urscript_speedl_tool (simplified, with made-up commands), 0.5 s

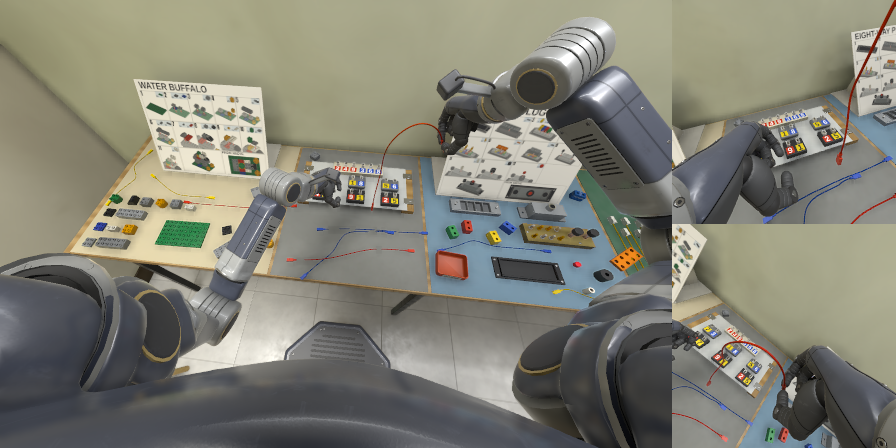R 227 354 390, -4 100 -5, -1 4 100, 0, tips 18 34 106, 19 55 109, 6 45 63, -10 42 56, -22 42 51. L 11 556 409, 50 87 -4, -9 0 -100, 12, tips 18 -28 106, 17 -66 108, 7 -43 74, -10 -40 66, -22 -39 60. Base. Camera 731, 0 87 49, 100 0 0

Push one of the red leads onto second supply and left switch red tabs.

right: speedl(in_tool([0.000, 0.000, 0.000, 0.00, 0.00, 0.00]), a=5)
right: rq_move(255)
right: set_thumb([0.000, 0.000, 0.000])
right: set_index([0.000, 0.000, 0.000])
right: set_middle([0.000, 0.000, 0.000])
right: set_ring([0.000, 0.000, 0.000])
right: set_little([0.000, 0.000, 0.000])
left: speedl(in_tool([0.048, -0.002, 0.083, -0.23, 0.04, 0.23]), a=5)
left: rq_move(222)
left: set_thumb([0.000, 0.000, 0.000])
left: set_index([0.000, 0.000, 0.000])
left: set_middle([0.000, 0.000, 0.000])
left: set_ring([0.000, 0.000, 0.000])
left: set_little([0.000, 0.000, 0.000])
set_base([0.000, 0.000, 0.000])
